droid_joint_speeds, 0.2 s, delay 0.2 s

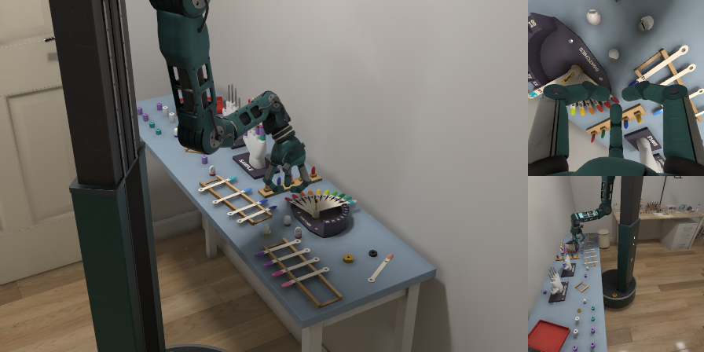R joints -63 1 89 -39 -90 -91, 277 239 864, -1 0 -100, -90 44 1, 20, tips 0 -18 137, 16 9 137, -16 9 137. Torso joints 837. Base. Camera 444 -1397 1870, -12 85 -50, 99 13 -1

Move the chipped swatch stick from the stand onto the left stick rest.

[0.28, 0.24, -0.59, -0.02, 0.40, 0.07, 0.86, 0.000, 0.000, 0.000, 0.000, 0.000, 0.000, 0.000, 0.000, 0.000, 0.000, 0.000, 0.000, 0.00]
